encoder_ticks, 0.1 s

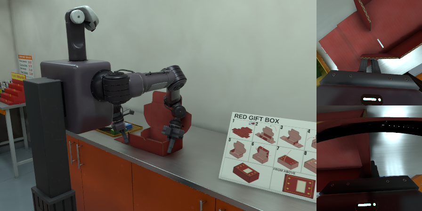R joints 93 4 -131 60 -72 43 139, 473 -99 26, -44 -2 -90, 5 -100 -1, 9. L joints 92 57 -121 117 -46 -18 105, 438 194 21, 25 -16 -95, -61 -80 -3, 12. Torso joints 836. Base. Camera -594 -1089 620, 69 68 -24, 70 -72 -2
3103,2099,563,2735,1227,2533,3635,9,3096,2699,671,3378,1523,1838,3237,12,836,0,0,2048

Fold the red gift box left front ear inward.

3094,2081,542,2709,1217,2563,3609,0,3095,2591,721,3215,1459,2057,3250,12,836,0,0,2048
